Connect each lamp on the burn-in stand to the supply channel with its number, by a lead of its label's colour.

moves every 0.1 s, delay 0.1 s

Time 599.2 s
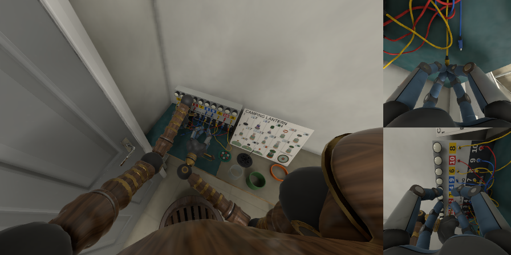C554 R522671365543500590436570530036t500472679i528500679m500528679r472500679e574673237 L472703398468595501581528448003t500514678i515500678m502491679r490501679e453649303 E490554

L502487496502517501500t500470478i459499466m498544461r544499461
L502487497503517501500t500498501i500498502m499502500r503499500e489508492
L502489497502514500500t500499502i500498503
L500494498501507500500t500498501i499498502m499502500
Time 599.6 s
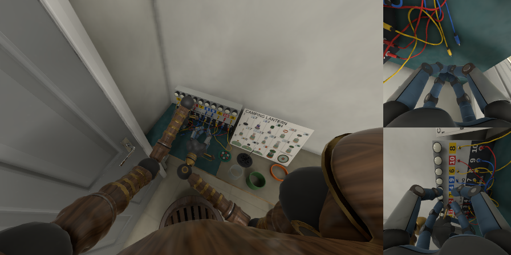C554 R522671365543501590436571530036t500472679i528500679m500528679r472500679e574673237 L473697398469594514565531430001t500512679i513501678m501491680r489501680e449654298 E490554

L500499499t500494499i495499500
Lt500493499i493499499
R501499498 L500498499500500500500t500501499i500500499m499498498r499500498
R506499496 L499498499t500508498i506500498m499493497r493500497
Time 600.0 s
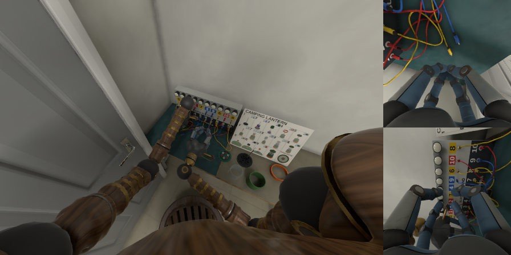C554 R522671365543501590436570530036t500472679i528500679m500528679r472500679e574673237 L473696398470594515562532428002t500511681i512500681m500489682r488499682e448654297 E490554

R512499493 Lt500513499i511500498m500488498r488501498
R516500491 Lt500510499
R517500490 Lt500500499i501500500m500498500r499500500
R515500491500501499500 L499501499500498500500t500500499i501500500m500498500r499500500
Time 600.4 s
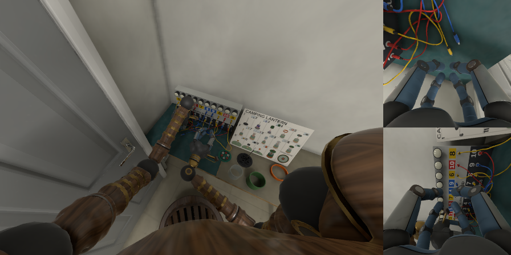C554 R528671362543501590436570530036t500472679i528500679m500528679r472500679e577672233 L473696398470594515562532428024t500523679i522500679m500478679r478500679e448654297 E490554

R511499493 L498503499500495499500t500499499i499500499m500502499r502500499
R505499496 L498505499500491498500t500500501i501500500m499500500r500499500
L497506499500488498500t500500501m499500500r501500500
L496508499500486498500t500492496i487500494m500513494r513500494
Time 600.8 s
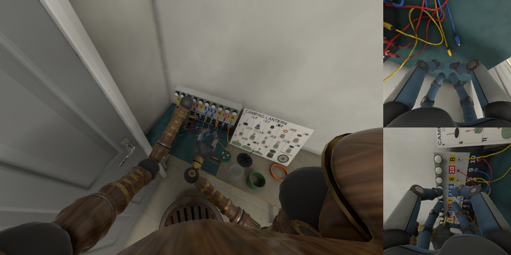C554 R532671360543500590436571530036t500472679i528500679m500528679r472500679e581670230 L473698398470595512570530435022t500521679i521500678m500479678r479500679e449654298 E490554

L496510499500485498500t500498500i498500500m501501500r501500500
R500499499 L497511499498485499500t500492496i489500494m501511494r511500494
L498510499496486500500t500504502i505500503m500495503r495500503
L498510500495489501500t500503502
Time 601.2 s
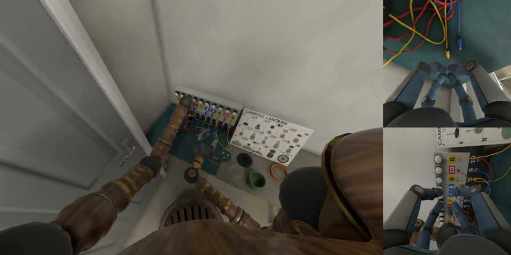C554 R532671360544500590437571530036t500472679i528500679m500528679r472500679e581670230 L471703397470595503583528452008t500515676i513500675m500487675r488500675e451652300 E490554

L499509500495493502500
L499506499496496502500
L499503499497498501500
hold
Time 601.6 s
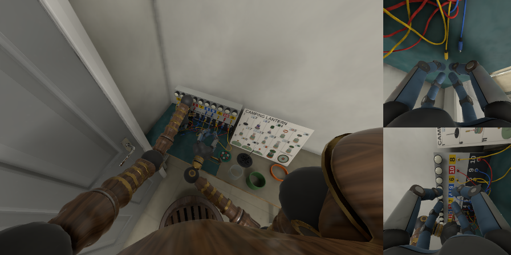C554 R532671360544500590437571530036t500472679i528500679m500528679r472500679e581670230 L471707397467594493587527459018t500519679i519500679m500481679r482500679e454647305 E490554

L500499499
hold
hold
L498505499499500501500
L497512499498500501500
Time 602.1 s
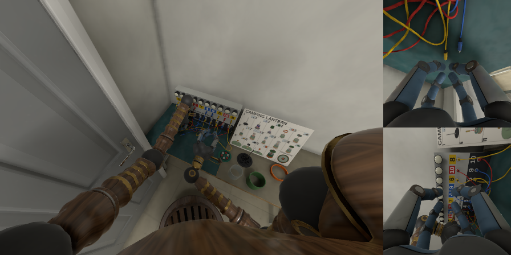C554 R532671360544500590437571530036t500472679i528500679m500528679r472500679e581670230 L471707397467594492587526458018t500519679i519500679m500481679r481500679e454646306 E490554

L495517499497500501500
L493520499497500502500
L492518500498500501500
L492513501
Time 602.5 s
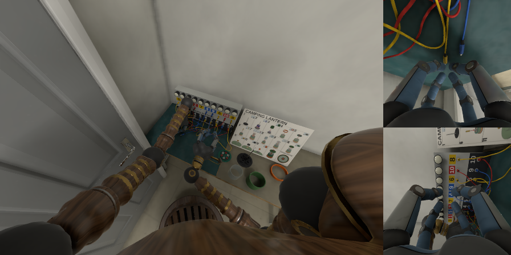C554 R532671360544500590437571530036t500472679i528500679m500528679r472500679e581670230 L469714397465593487586527457018t500519679i519500679m500481679r481500679e455644309 E490554

L494508500
L498505498
L500502498
L500500499500500500500
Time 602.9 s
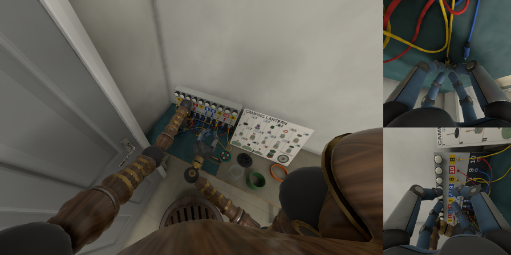C554 R532671360544500590437571530036t500472679i528500679m500528679r472500679e581670230 L467719397465593487586526457018t500519679i519500679m500481679r481500679e455643309 E490554

Lt500497500i498500500m500502500r502500500
L499500499t500495500i496500500m500504500r505500500
Lt500499500i496500500m500505500
Lt500502500i495501500m500505500r505500500
